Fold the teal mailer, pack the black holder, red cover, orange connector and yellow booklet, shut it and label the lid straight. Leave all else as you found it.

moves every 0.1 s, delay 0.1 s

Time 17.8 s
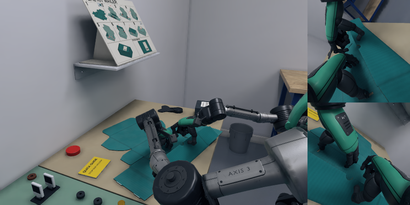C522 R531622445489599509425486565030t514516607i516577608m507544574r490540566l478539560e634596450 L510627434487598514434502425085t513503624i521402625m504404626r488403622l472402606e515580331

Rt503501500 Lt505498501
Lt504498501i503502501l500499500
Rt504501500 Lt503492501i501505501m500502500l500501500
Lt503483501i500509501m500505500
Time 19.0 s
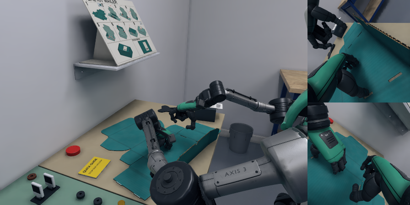C522 R530608453487599507416485553029t519517607i516577608m507544574r490540566l478539560e634591456 L510627434488598514434502425079t514499625i520403625m504407625r488409622l473407608e514580331

R505507548500468503500 Lt501501500i501502500
R504507548500468504500 Lt501501500i501501500
R504507548500468504500 Lt501502500
R504507549500468503500 Li502500500m500499500
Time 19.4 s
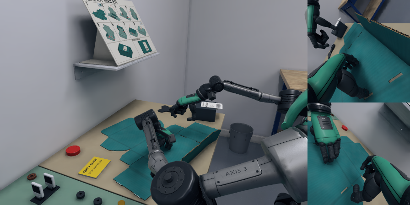C522 R532610471483598501402482511029t516516607i516577608m507544574r490540566l478539560e646584464 L510627435488598514433503425081t514500625i519404625m504405625r488409622l473407608e515580331

R503507550500468503500
R503513546500470503500 Lt501502500
R502521540500473504500
R500533529500479503500 Lt501502500
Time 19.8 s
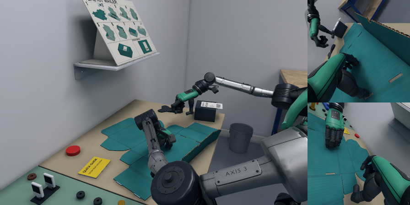C522 R534614489480598493407479470029t516516607i516577608m507544574r490540566l478539560e641578467 L510627435488598514433503425082t514501625i520404625m504404625r488409622l473407608e515580331

R498545515500488502500 Lt501501500i501501501r500494500l500495498
R497548503
R498537499 Lr500496500
R498520500
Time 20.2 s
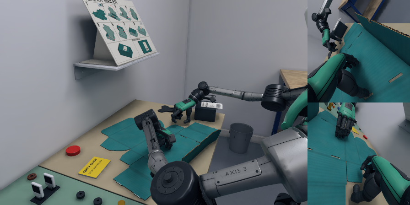C522 R534631494479597489413477456029t516516607i516577608m507544574r490540566l478539560e628579462 L510627435488598514433503426081t514500625i519404625m504404625r488403622l473403606e515580331

R498509501
hold
hold
R496504499
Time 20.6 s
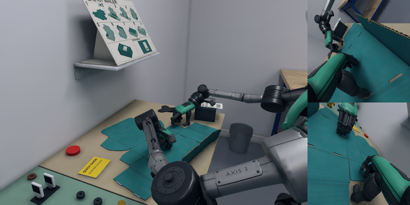C522 R534632494479597490413477456029t516517607i516577608m507544574r490540566l478539560e627579462 L510627435488598514433503426081t514500625i519404625m504404625r488403622l473403606e515580331

R492503497 Li502500500
R490502495
R490502496499499500500 Li502501500m500501500r500507500l500506502
R493502498
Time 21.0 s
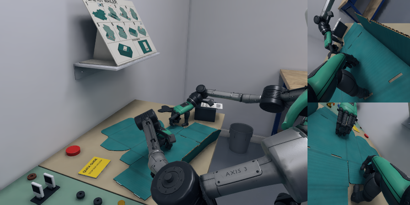C522 R531632492480597490413477456029t516517607i516577608m507544574r490540566l478539560e626579462 L510627435488598514433503426081t514500625i519404625m504404625r488403622l473403606e515580331

hold
R497502499500500500500
Rt500501500 Li502500501m500499500r500493500l500494498
Lm500501500r500501500l500500501
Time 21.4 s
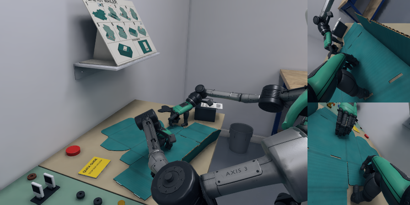C522 R531632492480597490413478456030t516515607i516577608m507544574r490540566l478539560e625579461 L510627435488598514433503425081t514501625i519404625m504405625r488408622l472407607e515580331

Lm500499500r500495500l500496499
hold
R495502498t500502499
R495502497
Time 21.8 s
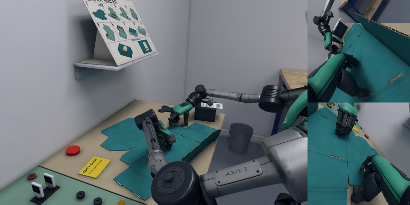C522 R531632492480597490413478456030t516515607i516577608m507544574r490540566l478539560e625579461 L510627435488598514433503426081t514500625i519404626m504404625r487404622l472403606e515580331

hold
Lt501500500i502501500
Lt501499500
Rt502503499 Lm500502500r500507500l500506502
hold
R496497498
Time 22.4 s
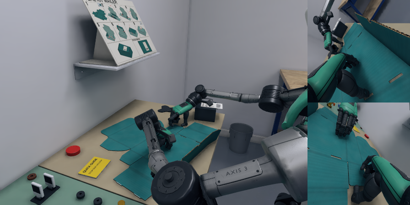C522 R530632492480597490413478455030t515516607i516577608m507544574r490540566l478539560e625579461 L510627435488598514433503425082t514501625i519404625m504405625r488405622l472405607e515580331

R496492498 Lt501500500
R495485497498500503500t503503499
R495480496497500506500
R496479497496500507500
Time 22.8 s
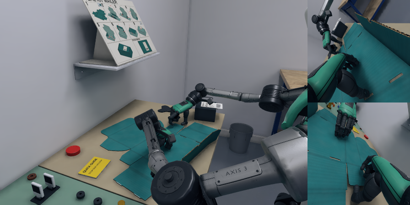C522 R530629491479597489414476455029t516517607i516577608m507544574r490540566l478539560e626579462 L510627435488598514433503425082t515501624i520404625m504406625r488410622l472409608e515580331

R500483501496500508500t499499500 Li501501500m500498500r500493500l500494498
R506499509496500508500 Lt501501500
R512516516496500507500t499498500
R508524513498500501500
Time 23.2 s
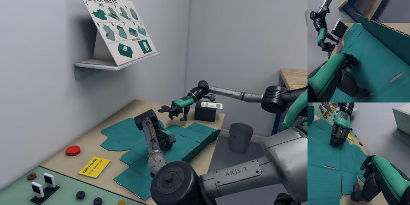C522 R529622491468594485417465457028t517518606i516577608m507544574r490540566l478539560e629580462 L510627435488598514433503425082t514501624i519403625m504405625r487405622l472404606e515580331

R501522504501500497500 Lt501501500i502501501
R494513497502500496500
R493506494
R491496491
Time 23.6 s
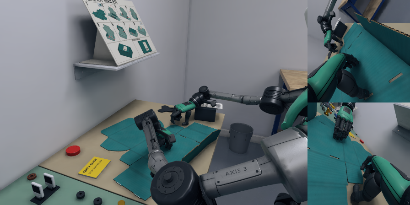C522 R531630493469594484417465457029t516517607i516577608m507544574r490540566l478539560e626581461 L510627435488598514433503426083t514501624i519403625m504404625r487403622l472403606e515580331

R489491488e505501501
R487484487497500505500e505502501
R485479486495500509500
R481477482
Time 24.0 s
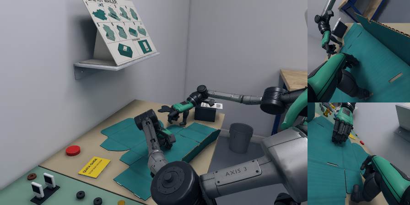C522 R527625487465592482418461458029t516517607i516577608m507544574r490540566l478539560e628582461 L510627435488598514433503425083t514501624i519403625m504404625r487403622l472403606e515580331

R477477476500500499500
R473486470504500492500
R471499467506500487500
R471515467508500483500
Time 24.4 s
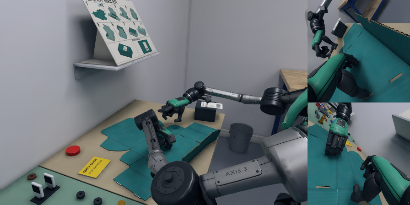C522 R519618479466593483418462458029t516517607i516577608m507544574r490540566l478539560e626581460 L510627435488598514433503425083t514501624i519403625m504404625r487403622l472403606e515580331

R474524472509500482500
R482525481506500488500
R490519490503500495500
R496511498
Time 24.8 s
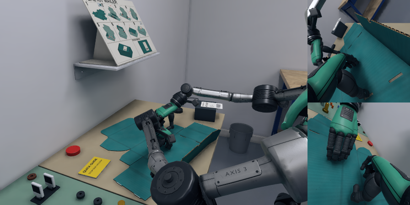C522 R510625467487599493412485455029t516517607i516577608m507544574r490540566l478539560e614577456 L510627435488598514433503425083t514501624i519403625m504404625r487403622l472403606e515580331

hold
hold
hold
R500477502
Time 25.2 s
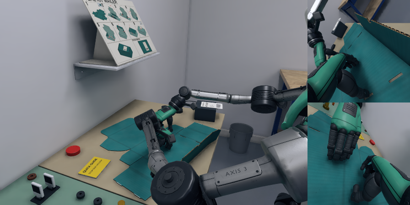C522 R509628466488599494412486454029t516517607i516577608m507544574r490540566l478539560e613578455 L510627435488598514433503425083t514501624i519403625m504404625r487403622l472403606e515580331

R503456506
R515458520499500502500e517488519
R529481535498500502500
R537499546497500503500
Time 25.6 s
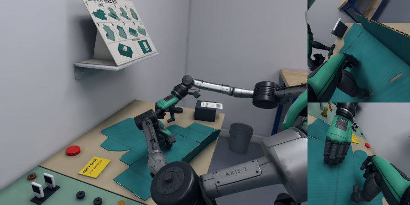C522 R513614471486599494412485455029t516517607i516577608m507544574r490540566l478539560e616574459 L510627435488598514433503425083t514501624i519403625m504404625r487403622l472403606e515580331

R539507549497500504500
R539512549498500504500
R536512546498500503500
R523508530
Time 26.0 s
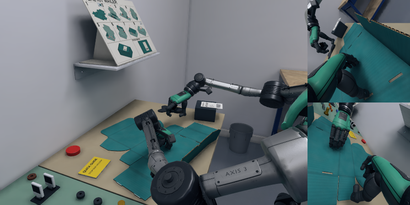C522 R529616490480598491413478455029t516517607i516577608m507544574r490540566l478539560e627575464 L510627435488598514433503425083t514501624i519403625m504404625r487403622l472403606e515580331

R509504513
hold
hold
hold
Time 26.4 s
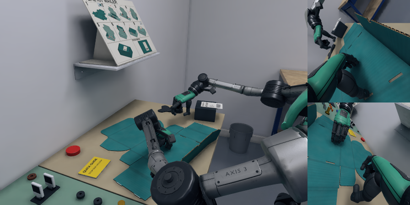C522 R533618495480597490413477455029t516517607i516577608m507544574r490540566l478539560e629575465 L510627435488598514433503425083t514501624i519403625m504404625r487403622l472403606e515580331

R499501501500500500500
R498513500
R496535499
R495544498
R495534499
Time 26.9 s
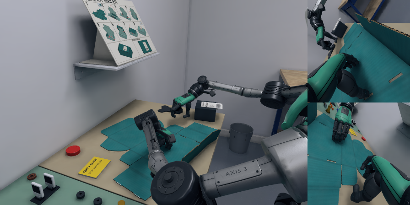C522 R532626494480597490413478455029t516517607i516577608m507544574r490540566l478539560e626577463 L510627435488598514433503425083t514501624i519403625m504404625r487403622l472403606e515580331

R497518500
hold
hold
R499503501t500499500
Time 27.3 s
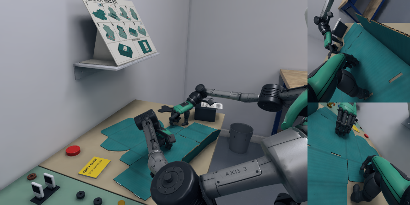C522 R532632494480597490413477455029t516517606i516577608m507544574r490540566l478539560e624578461 L510627435488598514433503425083t514501624i519403625m504404625r487403622l472403606e515580331

hold
hold
R497503498
R495502496
R493502494
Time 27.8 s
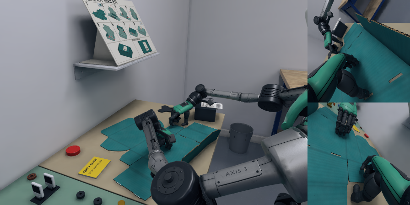C522 R531632493480597490413478455029t516517607i516577608m507544574r490540566l478539560e624578461 L510627435488598514433503425083t514501624i519403625m504404625r487403622l472403606e515580331

R493502494
R495502496
hold
Rt501500500
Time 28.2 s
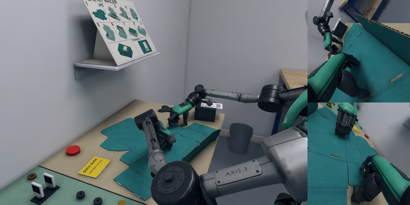C522 R530632492480598490413478455030t515516607i516577608m507544574r490540566l478539560e624579461 L510627435488598514433503426083t514502624i519404625m504404625r487403622l472403606e515580331

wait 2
R497497498t502501500
R497492497
R496485497498500503500t503502499e508498504
R496481496496500506500
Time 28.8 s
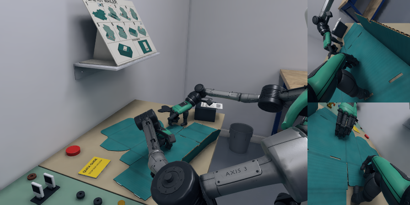C522 R530630491480598490413478455031t514515608i516577608m507544574r490540566l478539560e624579461 L510627435488598514433503426083t514502624i519404625m504404625r487403622l472403606e515580331

R496479496496500508500t503503499
R498483498496500508500t503503499
R504498507496500508500
R510514515496500507500
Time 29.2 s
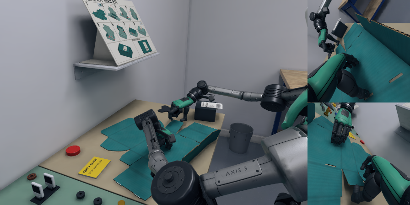C522 R529623490471595486416468456029t516517607i516577608m507544574r490540566l478539560e628579463 L510627435488598514433503425083t514502624i519403625m504404625r487403622l472403606e515580331

R508523513498500502500t499499500
R502522505501500497500
R495514497502500496500
R493505494
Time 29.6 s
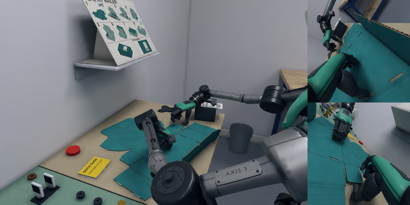C522 R532629494468593483417464457029t517517607i516577608m507544574r490540566l478539560e626580461 L510627435488598514433503425083t514501624i519403625m504404625r487403622l472403606e515580331

R491496491
R489490489499500500500
R486484487497500505500
R482480483495500509500
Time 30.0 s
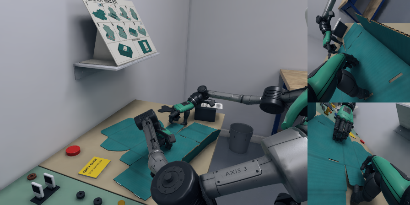C522 R529628491469594485417466457030t515516607i516577608m507544574r490540566l478539560e626580461 L510627435488598514433503426083t514502624i519403625m504404625r487403622l472403606e515580331

R478477476 Lt500497500i502501500m500502500r500507500l500506503
R473478468499499500500
R468489462503499492500t507502500e490495499
R467502463506500487500e481491497
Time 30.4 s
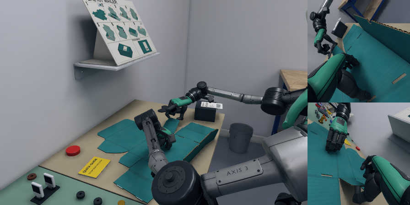C522 R522618483463591482419459458030t514516607i516577608m507544574r490540566l478539560e627582460 L510627435488598514434503425085t516506623i519407625m504406625r488409622l472408608e515580331

R470515467508501483500t503501500e473487493
R475524472508501483500
R483525482506501488500t500501500
R490520491
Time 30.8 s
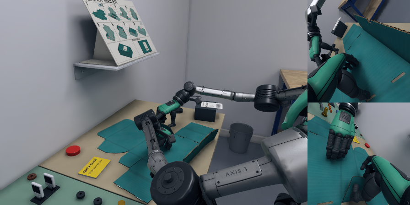C522 R511623469483598491413481455029t518517607i516577608m507544574r490540566l478539560e616577458 L510627434488598514434503425085t516505624i519405625m504406625r488410622l472409609e515580330

R495512498
Rt499500500
hold
Rt498499500
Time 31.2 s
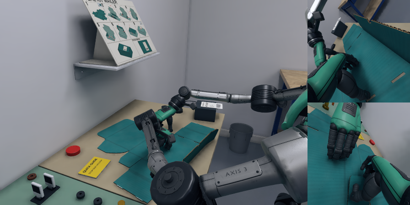C522 R509628466488599494412486455028t518517607i516577608m507544574r490540566l478539560e612577455 L510627434488598514434503425085t516505624i519405625m504406625r488410622l472409609e515580331

hold
hold
hold
R500502501
R500503501t499499500
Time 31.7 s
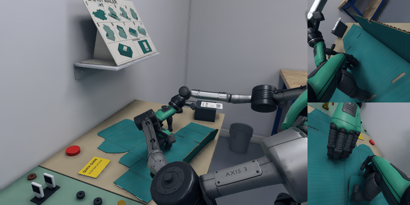C522 R509628466487599494412486455029t516517607i516577608m507544574r490540566l478539560e613577455 L510627434488598514434503425085t516505624i519405625m504406625r488410622l472409609e515580331

hold
hold
hold
R499478502
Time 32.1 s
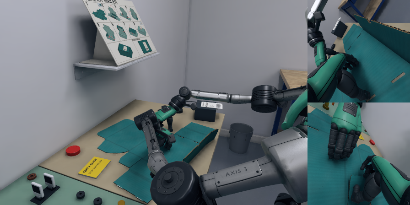C522 R509628466487599494412486455029t515516607i516577608m507544574r490540566l478539560e613577455 L510627434488598514434503425085t516505624i519405625m504406625r488410622l472409609e515580331

R501455501499499500500
R510444500498498502500t501500500
R522454496497496503500
R538472493495494507500e545510518
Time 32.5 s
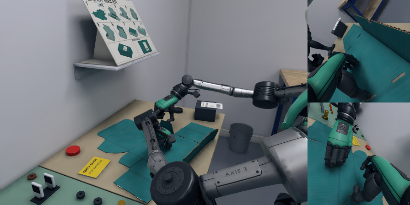C522 R512611466486599493413484453030t516516607i516577608m507544574r490540566l478539560e616574459 L510627434488598514434503425085t516505624i519405625m504406625r488410622l472409609e515580331

R551489489492492509500
R559500488491491510500
R560500487491491511500
R559501486491490511500
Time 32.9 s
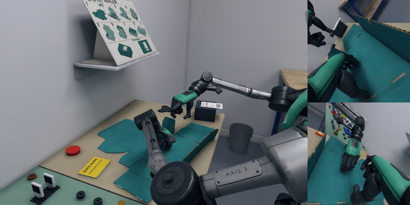C522 R532605460474595482421469447030t516516607i516577608m507544574r490540566l478539560e637580465 L510627434488598514434503425085t516505624i519405625m504406625r488410622l472409609e515580331

R559501486490490510500
R559502486490490510500e557505491
R557504487491490510500
R549516490492491509500
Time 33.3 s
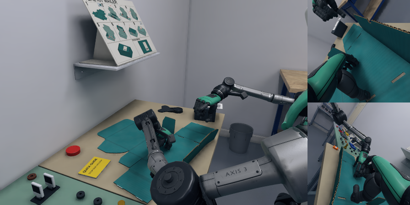C522 R555605453463587467435451442030t516516607i516577608m507544574r490540566l478539560e662585462 L510627434488598514434503425085t516505624i519405625m504406625r488410622l472409609e515580331

R536529495493493507500
R513534509495496504500
R491530522
R476518526
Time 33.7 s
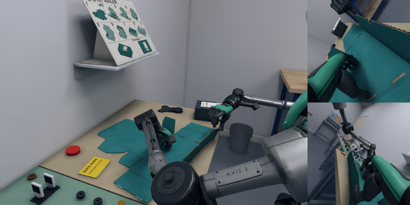C522 R566615454459581458444441442030t516516607i516577608m507544574r490540566l478539560e671590457 L510627434488598514434503425085t515505624i519405625m504406625r488410622l472409609e515580331

R469507522
R466501515
R465501507
R465501497t499501500
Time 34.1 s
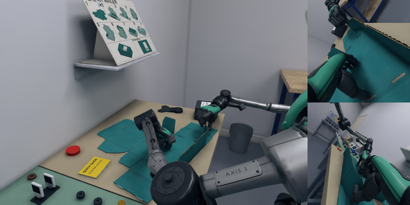C522 R555617460459581457444441442030t517516607i516577608m507544574r490540566l478539560e659591458 L510627434488598514434503425085t516505624i519405625m504406625r488410622l472409609e515580331

R467501488e478501500
R473501479500501500500
R480502474t499501500
R489502469
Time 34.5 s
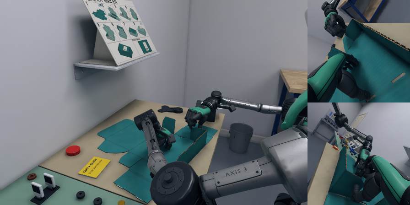C522 R543617453459581458444441442029t516517607i516577608m507544574r490540566l478539560e649592458 L510627434488598514434503425085t516505624i519405625m504406625r488410622l472409609e515580331

R498503467
R506503466t500500499
R510503470
R508502482
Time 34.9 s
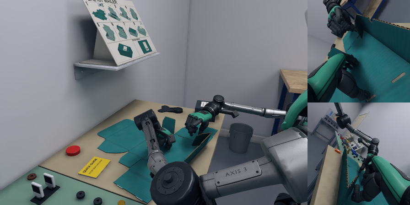C522 R543618440459581458444442442028t515517607i516577608m507544574r490540566l478539560e652595455 L510627434488598514434503425085t516505624i519405625m504406625r488410622l472409609e515580331

hold
R499501501t500499500
Rt501499500
hold
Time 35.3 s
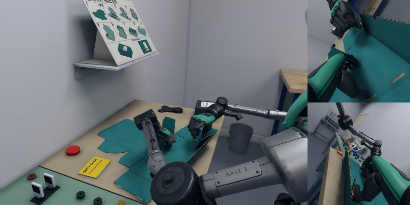C522 R544618436459581458444441442029t515517606i516577608m507544574r490540566l478539560e656596454 L510627434488598514434503425085t516505624i519405625m504406625r488410622l472409609e515580331

Rt501499500
hold
R500490502 L501509500t499496501i502499501m500499500r500499500l500499500
R500469502t501499500 L501503500t499500501i502496501m500495500r500494500l500494498
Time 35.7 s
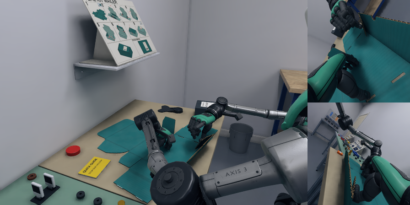C522 R544618436459581458444441442029t516517607i516577608m507544574r490540566l478539560e655596454 L510627434488598514434503425085t516505624i519405625m504406625r488410622l472409609e515580331

R503458511501502498500e505482516 L501496500t500504500i502495501m500491500r500487500l500490496
R510465525504505494500 L501491500t500506500i502493500m500491500r500487500
R517481537506508491500 L500487500i501493499l500493496
R521494544508510490500t499500500 L500490500i500496499
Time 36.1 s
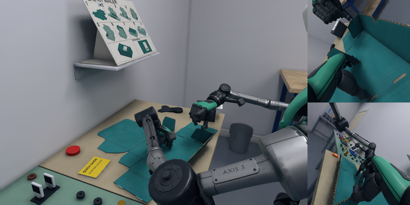C522 R547604443461584463438446443029t517516607i516577608m507544574r490540566l478539560e658590459 L510625435487598512433501425096t515510624i521399626m504397625r487397622l472400604e514579331

R521502547508510489500 L503494498500499500500l500498499
R521505549508510489500 L509498494500498500500l500501501
R521505549508511489500 L517500487500496500500l500501501
R521506548509511489500 L526501481500493500500l500499500
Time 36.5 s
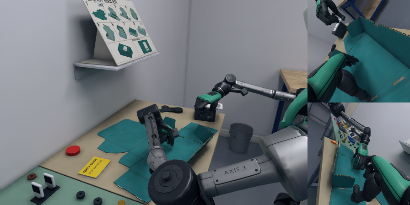C522 R555605463470593478424463447029t516516607i516577608m507544574r490540566l478539560e664582464 L512623433487598512435500424096t515510624i521396625m504396625r487396622l472397603e514578329

R522509546507509491500 L527507481500493500500l500499499
R524516544505506493500e510489504 L518517487
R525524541503503496500 L508521494e502504493
R524531538 L502518498499499499500
